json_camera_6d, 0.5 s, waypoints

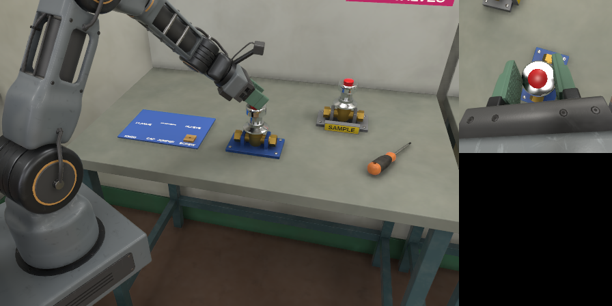R 71 -140 999, 75 46 48, 16 57 -80, 42. Base. Camera 1430, -2 -82 -57
{"arm": {"position": [0.071, -0.140, 0.999], "rotation": [0.643, -0.681, -0.350, 0.165, 0.570, -0.805], "gripper": 0.042}, "base": [0.000, 0.000, 0.000]}

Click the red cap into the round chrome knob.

{"arm": {"position": [0.041, -0.176, 0.968], "rotation": [0.647, -0.679, -0.347, 0.165, 0.569, -0.805], "gripper": 0.070}, "base": [0.000, 0.000, 0.000]}
